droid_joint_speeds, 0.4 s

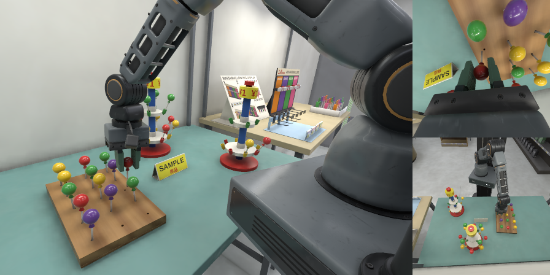R joints -38 50 91 4 39 29, 455 314 101, -2 4 -100, -9 99 4, 27. Torso joints 536. Base. Camera -72 400 365, 81 -49 -34, -49 -87 7

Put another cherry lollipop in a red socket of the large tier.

[0.22, -0.32, 0.42, -0.52, -0.02, 0.16, 0.77, 0.000, 0.000, 0.000, 0.000]
